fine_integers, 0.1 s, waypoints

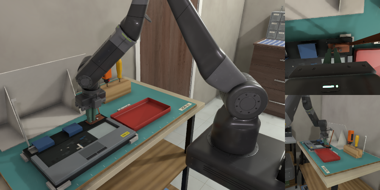R 545 241 862, 17 0 -99, 0 -100 0, 8. Base. Camera -119 666 1325, 60 -67 -43, -75 -67 -1
54464,24085,86186,31283,38,2709,782,0,0,0

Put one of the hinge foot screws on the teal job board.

54443,24009,86730,31291,43,2729,0,-1,17,0
